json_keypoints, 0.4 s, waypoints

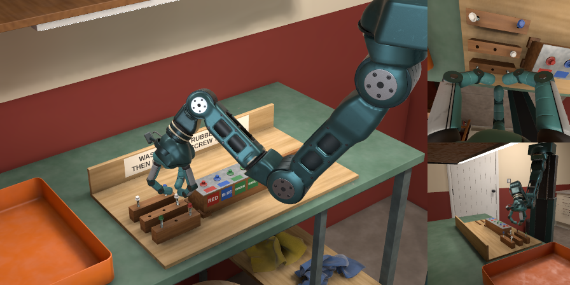R 539 47 115, 0 0 -100, -73 -68 0, 16, tips 0 -16 136, 14 8 136, -14 8 136. Base. Camera -156 1149 987, 41 -77 -49, -88 -47 -1
{"arm": {"points": [539.1, 47.2, 235.2, 551.8, 59.2, 115.1, 525.5, 34.9, 115.2], "thumb": [0.0, -16.3, 136.5], "index": [13.9, 8.0, 136.1], "middle": [-14.1, 8.1, 135.9]}, "base": [0.0, 0.0, 0.000]}

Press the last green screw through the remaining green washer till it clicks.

{"arm": {"points": [549.7, 103.7, 223.2, 562.1, 116.5, 103.2, 537.6, 90.0, 103.3], "thumb": [0.0, -15.9, 135.8], "index": [13.8, 8.1, 136.1], "middle": [-13.5, 8.1, 135.7]}}
